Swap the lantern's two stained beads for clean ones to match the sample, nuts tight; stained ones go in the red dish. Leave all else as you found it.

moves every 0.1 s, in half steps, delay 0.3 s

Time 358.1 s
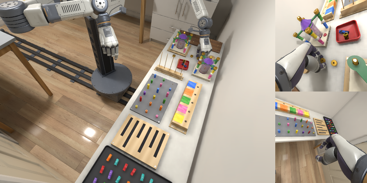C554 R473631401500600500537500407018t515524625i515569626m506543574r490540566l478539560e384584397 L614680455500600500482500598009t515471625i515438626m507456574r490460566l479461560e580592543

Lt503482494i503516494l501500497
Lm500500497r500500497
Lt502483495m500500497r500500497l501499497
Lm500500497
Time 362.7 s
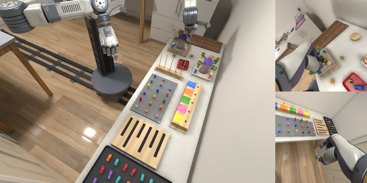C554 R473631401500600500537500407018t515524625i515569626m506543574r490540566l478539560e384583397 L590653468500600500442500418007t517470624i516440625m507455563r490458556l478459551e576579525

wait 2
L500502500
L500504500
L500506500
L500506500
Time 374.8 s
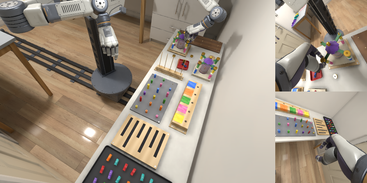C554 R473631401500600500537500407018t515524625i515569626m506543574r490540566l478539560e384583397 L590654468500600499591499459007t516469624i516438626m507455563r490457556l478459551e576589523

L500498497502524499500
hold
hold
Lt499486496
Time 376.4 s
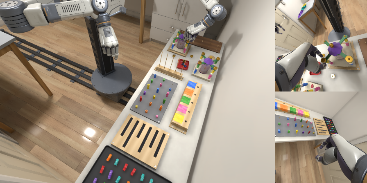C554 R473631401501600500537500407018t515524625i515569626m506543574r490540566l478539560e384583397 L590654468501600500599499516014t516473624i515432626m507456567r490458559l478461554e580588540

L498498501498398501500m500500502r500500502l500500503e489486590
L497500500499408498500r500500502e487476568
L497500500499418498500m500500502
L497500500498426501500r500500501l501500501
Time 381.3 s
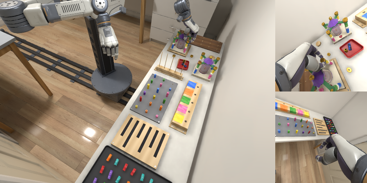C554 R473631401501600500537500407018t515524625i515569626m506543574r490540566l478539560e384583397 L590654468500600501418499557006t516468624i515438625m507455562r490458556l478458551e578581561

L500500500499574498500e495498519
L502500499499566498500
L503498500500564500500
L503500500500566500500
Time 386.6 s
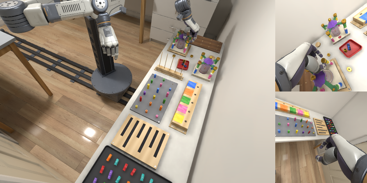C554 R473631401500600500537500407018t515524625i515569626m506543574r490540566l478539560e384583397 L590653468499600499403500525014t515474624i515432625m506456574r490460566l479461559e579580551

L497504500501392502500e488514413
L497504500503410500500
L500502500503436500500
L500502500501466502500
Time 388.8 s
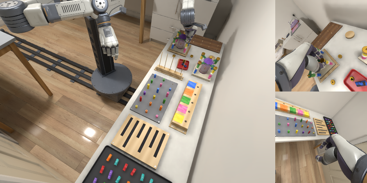C554 R473631401500600500537500407018t515524625i515569626m506543574r490540566l478539560e384583397 L590654468500600500422500437006t516469624i516439625m506456569r490460561l479460555e578581530

L498500501500606500500t500492498i501509498m500500497r500499497l500500498e505496598
L500500503500606500500t500489497i502511497m500500497l500499498
L498500501498606501500t500488496i502512496m500499498
L501500502498604501500t499486496i502514495m500499498r500499499l500499499e490510594
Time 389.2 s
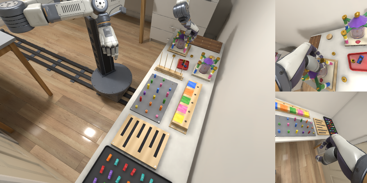C554 R473631401501600500537500407018t515524625i515569626m506543574r490540566l478539560e384583397 L590654468500600500400500506007t516470624i516438625m507456565r490460558l479460553e579580547

L501500502498598501500t500485495i503516494
L501500502500586500500r499498499
L501500502500578500500
L501500502498572501500i501516494
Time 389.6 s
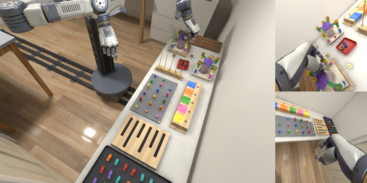C554 R473631401501600500537500407018t515524625i515569626m506543574r490540566l478539560e384583397 L590654468500600501431500572007t516469624i516438625m507455563r490459557l478459551e578581565

L503500500498566501500
L503500500498564501500
L504500502501564502500
L503500500501568502500
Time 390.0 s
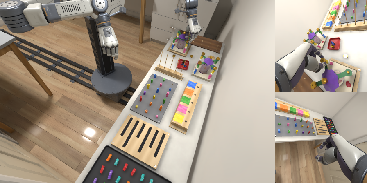C554 R473631401501600500537500407018t515524625i515569626m506543574r490540566l478539560e384583397 L590654468501600500477500597007t516469624i515439625m507455562r490457556l478458551e577583570

L503500500501570502500
L503500500500580503500
L503500500500594503500e513512429
L503500498501604502500
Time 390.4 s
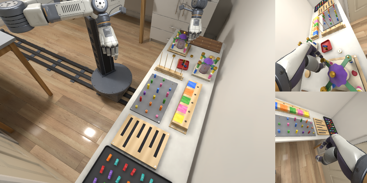C554 R473631401501600500537500407018t515524625i515569626m506543574r490540566l478539560e384583397 L590654468501600501532499595006t517468624i515438625m507455562r490457556l478458551e578585566

L503500498501606502500t498486496i503517494
L502500499501606502500e502512395
L500500500501606502500
L500500497503608500500e487500389
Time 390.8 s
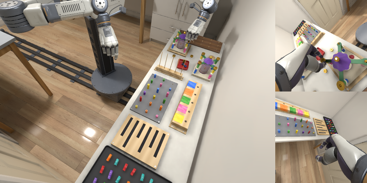C554 R473631401501600500537500407018t515524625i515569626m506543574r490540566l478539560e384583397 L590654468501600500582499557006t517468624i515438625m507455562r490457556l478458551e580588551

L500500497503606500500
L500500497503606500500
L499500498504606502500e478498423
L499500498503596500500t497486495
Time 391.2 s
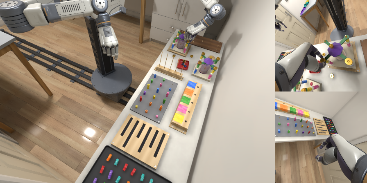C554 R473631401500600500537500407018t515524625i515569626m506543574r490540566l478539560e384583397 L590654468501600499599499484006t517468624i515438625m507455562r490457556l478458551e578589530

L500498497503576500500
L500498497503548500500
hold
hold
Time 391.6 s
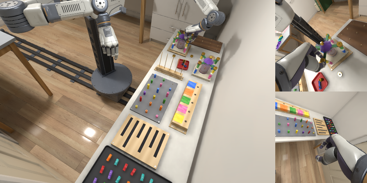C554 R473631401500600500537500407018t515524625i515569626m506543574r490540566l478539560e384583397 L590654468500600499568499426006t516468624i515438625m507455562r490457556l478458551e575588519

Lt498488496i503516495
Lt499495498i501507498
L498498497500500500500t500501500i500499500
Lt500503500i499498500
Lt500504500i500496500
Lt500504500
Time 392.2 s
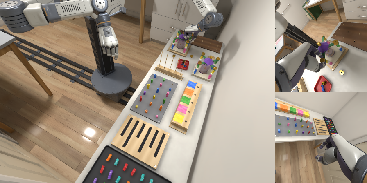C554 R473631401501600500537500407018t515524625i515569626m506543574r490540566l478539560e384583397 L590654468500600500561500421007t516468624i515437626m507455562r490457556l478458551e575588518

L500500500t500502500
Lt500502501i500499500m500501504r500500503l500501503
Lt499502501i500499500m500502507r500501504
L500498500m500502508r501503505l501502506e499492496
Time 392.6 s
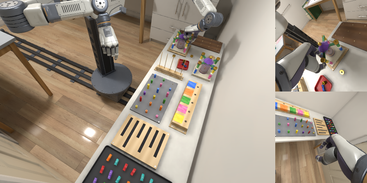C554 R473631401500600500537500407018t515524625i515569626m506543574r490540566l478539560e384583397 L590654468500600500561500421013t516472624i515433626m507455562r490457556l478458551e575588518

L500494500m500500506r500502505
L500484500m500499505r500500504l500500503
L498474501500498500500m500500502r500499503l500500502
L494468499500484500500m499500502r500500502l500500502
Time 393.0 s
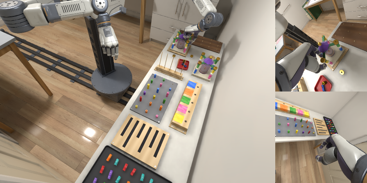C554 R473631401500600500537500407018t515524625i515569626m506543574r490540566l478539560e384583397 L590654468500600500561500421015t515474625i515432626m507457570r490459561l478460556e575586517

L492468496500468500500r500500502
L486474495500444500500
L481484492500422500500r500500501e511496537
L477496490500408500500e515498549
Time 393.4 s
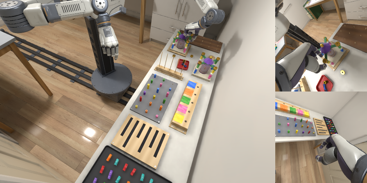C554 R473631401500600500537500407018t515524625i515569626m506543574r490540566l478539560e384583397 L590649468500600500567500425015t515475625i515432626m506457573r490459565l478461559e575585519

L475502491500400500500e519502569
L474508493498400501500e518504585
L474512493498398501500e514500593
L474516490498398501500
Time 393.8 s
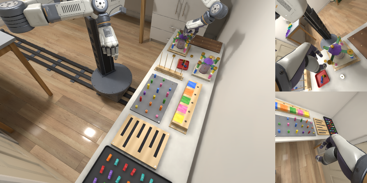C554 R473631401501600500537500407018t515524625i515569626m506543574r490540566l478539560e384583397 L586646466501600500596499473015t515475625i515432626m506457574r490459566l478461559e578584530

L474520490498398501500
L475526491497400500500e499502590
L475532491497400500500e495494578
L475536491497410500500e493486553
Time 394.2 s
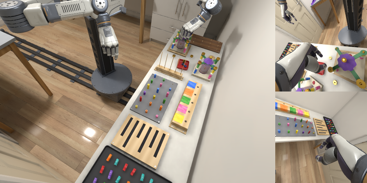C554 R473631401501600500537500407018t515524625i515569626m506543574r490540566l478539560e384583397 L580649464500600501590499544015t515475625i515432626m506457574r490459566l478461559e580585548

L478540492497424500500e495484529
L482542494499436498500e496476508
L485548494500442500500e499486496
L486554495498448501500e502508496
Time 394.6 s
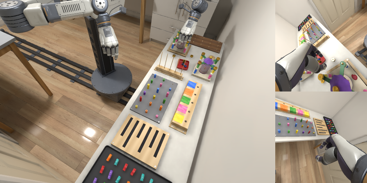C554 R473631401501600500537500407018t515524625i515569626m506543574r490540566l478539560e384583397 L575655462500600501542499591015t515475625i515432626m506457574r490459566l478461559e579582560

L486558495498454501500e504532492
L489560496498462501500e504542489
L495554497499474498500e504540492
L499536498499486498500
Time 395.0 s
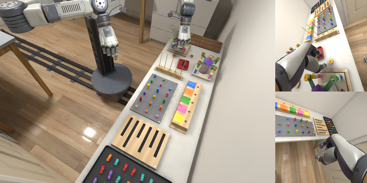C554 R473631401501600500537500407018t515524625i515569626m506543574r490540566l478539560e384583397 L572666461500600500503500600015t515475625i515432626m506457574r490459566l478461559e579583558

L500520500500494500500
hold
L500502500
hold
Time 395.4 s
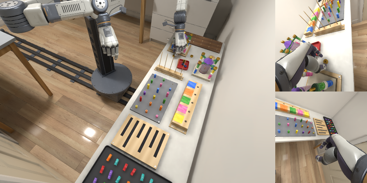C554 R473631401500600500537500407018t515524625i515569626m506543574r490540566l478539560e384583397 L571675460500600500487500599015t515475625i515432626m506457574r490459566l478461559e579589557

hold
L500506500
L498510501
L498514501
L500514500
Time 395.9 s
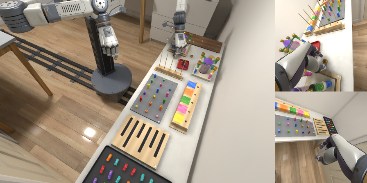C554 R473631401500600500537500407018t515524625i515569626m506543574r490540566l478539560e384583397 L571676460500600500487500599015t515475625i515432626m506457574r490459566l478461559e579590557

L502514499
L500510500
L500506500
hold
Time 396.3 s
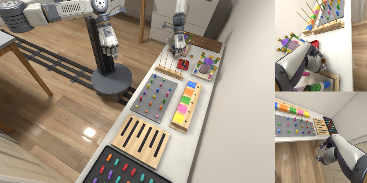C554 R473631401500600500537500407018t515524625i515569626m506543574r490540566l478539560e384583397 L571679460500600500487500599015t515475625i515432626m506457574r490459566l478461559e580591556

hold
Lt500494500i500506500
hold
Lt500494500i500506500
Lt500498499i500503499
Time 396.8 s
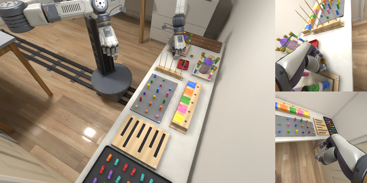C554 R473631401500600500537500407018t515524625i515569626m506543574r490540566l478539560e384583397 L571680460500600500487500599014t515474625i515433626m506457574r490459566l478461559e580591556

Lt500492497i501509497m500500499r500500499l501500499
Lt501486495i502515495m500500497r500500497l501500497
Lt501482494i502517494
Lm500500497r500500497
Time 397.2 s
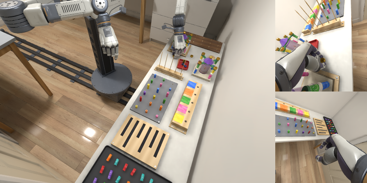C554 R473631401500600500537500407018t515524625i515569626m506543574r490540566l478539560e384583397 L571680460500600500487500599007t515470624i516437625m506457574r490459566l478461559e580591556

Lm500500497r500500497l501500498
Lt502484495m500500497l501499498
Lm500500497r500500497l500499498
L500496500
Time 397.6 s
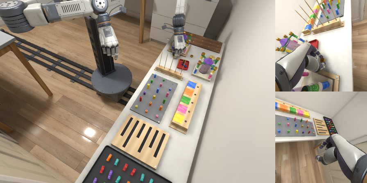C554 R473631401500600500537500407018t515524625i515569626m506543574r490540566l478539560e384583397 L571680460500600500487500599006t515468624i515438625m506456570r490460562l479460556e580591556

L500490500m500500497r500499497l500500498
L500478500
L500466500m500500497r500499498l500499498
L501454502500496500500
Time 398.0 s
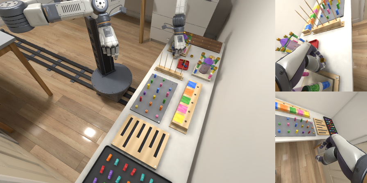C554 R473631401500600500537500407018t515524625i515569626m506543574r490540566l478539560e384583397 L571679460500600500487500599006t515468624i515438625m506456567r490459559l479460554e580591556

L500444503500490500500t501484495m500499498r499499498l500499499
L499432508500476500500
L499424511500460500500e495482526
L499424518500438500500e496480518
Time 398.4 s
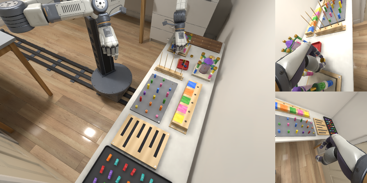C554 R473631401500600500537500407018t515524625i515569626m506543574r490540566l478539560e384583397 L571670460500600500484500599006t515468624i515438625m506456564r490458557l478459552e579588559

L498428524500418500500e499480498
L498442527502406499500
L498456527503402500500
L498468530501400502500e505484438
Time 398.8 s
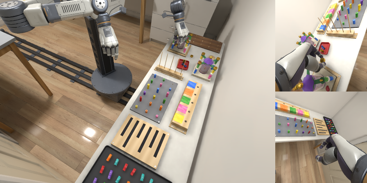C554 R473631401501600500537500407018t515524625i515569626m506543574r490540566l478539560e384583397 L571654464500600500445500583006t515468624i515438625m506455563r490458556l478458551e578585563

L498476530500398500500e503484426
L498482530502398499500e501486420
L498486530503398500500e499494424
L498492530503402500500e495490432
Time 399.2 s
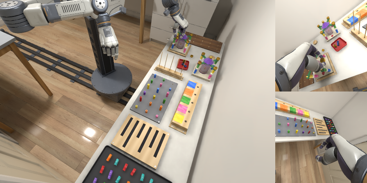C554 R473631401500600500537500407018t515524625i515569626m506543574r490540566l478539560e384583397 L571647470500600499404500527006t515468624i515438625m506455563r490458556l478458551e579581553

L498498527503406500500e493472442
L499506521503422500500e490462452
L498512517501442502500e489466463
L499518511501466502500e494484479
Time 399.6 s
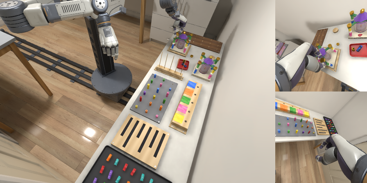C554 R473631401500600500537500407018t515524625i515569626m506543574r490540566l478539560e384583397 L570644476501600499409500458006t515468624i515438625m506455563r490458556l478458551e579578540

L501520504501484502500
L500516500
L500510500
hold
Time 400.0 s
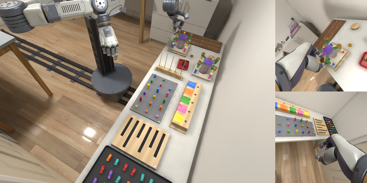C554 R473631401500600500537500407018t515524625i515569626m506543574r490540566l478539560e384583397 L570647479500600500425500434006t515468624i515438625m506455563r490458556l478458551e578574535

hold
hold
L500504500
L499510498
L499514498
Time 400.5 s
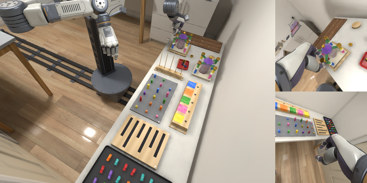C554 R473631401501600500537500407018t515524625i515569626m506543574r490540566l478539560e384583397 L570649479500600500425500434006t515468624i515438625m506455563r490458556l478458551e578575535

L500516500
L500514500
L500512500
hold
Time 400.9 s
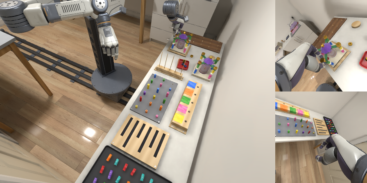C554 R473631401500600500537500407018t515524625i515569626m506543574r490540566l478539560e384583397 L570651479500600500425500434006t515468624i515438625m506455563r490458556l478458551e578576534

L500502500
hold
hold
L500502500
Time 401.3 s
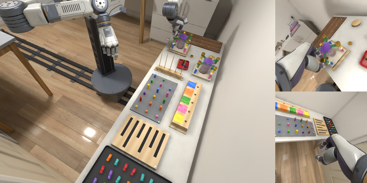C554 R473631401500600500537500407018t515524625i515569626m506543574r490540566l478539560e384583397 L570653479500600500425500434006t515468624i515438625m506455563r490458556l478458551e578577533

L500506500
L500508500
L500508500
hold
L500502500500504500500
L500502500500524500500
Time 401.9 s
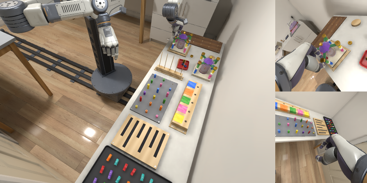C554 R473631401500600500537500407018t515524625i515569626m506543574r490540566l478539560e384583397 L570654479500600500425500434006t515468624i515438625m506455563r490458556l478458551e578578533

L500502500500548500500e502492522
L500500500500574500500
L500500500500594500500e505490568
L500502500500604500500e507508596
